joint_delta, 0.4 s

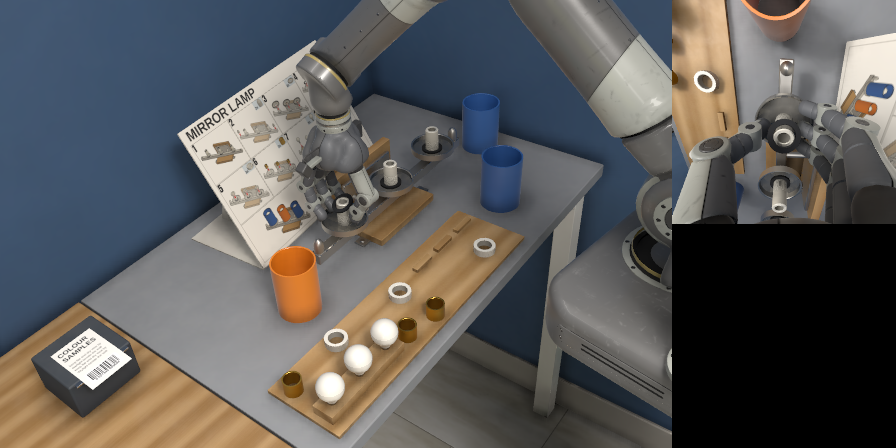R joints -14 38 -4 97 -11 53 -14, 623 115 118, 0 0 -100, 99 16 0, 33, tips 0 -29 176, 30 27 178, 0 27 178, -30 28 178. Torso joints 814. Base. Camera -240 796 948, 62 -48 -62, -66 -74 -9

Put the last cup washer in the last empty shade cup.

R499493499498496511497501t500499500i500500500m500501500r500499500 B500500500
